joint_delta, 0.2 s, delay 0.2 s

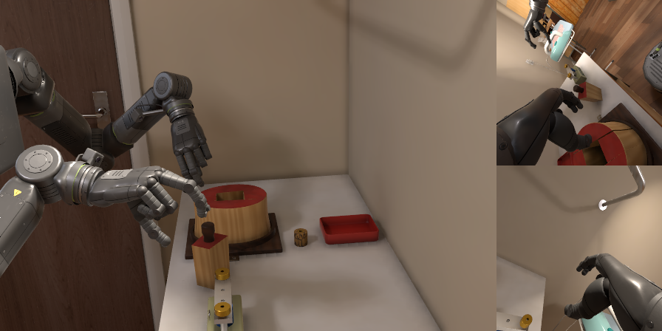R joints 35 33 -48 133 -14 -82 57, 483 -123 281, 64 0 -77, 77 0 64, 70, tips 15 4 125, 23 89 126, 6 89 125, -10 40 66, -22 39 59. L joints 10 39 11 119 73 -95 -61, 385 298 187, 30 6 -95, -21 98 0, 53, tips 15 -13 125, 23 -81 125, 6 -81 126, -10 -40 66, -22 -39 60. Torso joints 339. Base. Camera 743 -854 653, -19 92 -35, 98 18 -6

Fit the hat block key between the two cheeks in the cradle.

R500500500500500500500501t500500500i500500500m500500500r500500500l500500500 L498418461585311546735490t500496499i500503500m500503499r500499500l500500499 B500500500
